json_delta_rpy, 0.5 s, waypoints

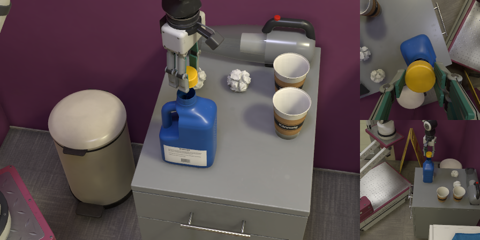R 359 -519 277, -1 -1 -100, -38 93 0, 46. Camera -355 -77 1125, 56 -33 -76, -55 -83 -5

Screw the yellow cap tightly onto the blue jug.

{"arm": {"position": {"x": 12.8, "y": 8.4, "z": 0.0}, "rotation": {"roll": 0.2, "pitch": -0.1, "yaw": -0.1}, "grip": 0.30}}
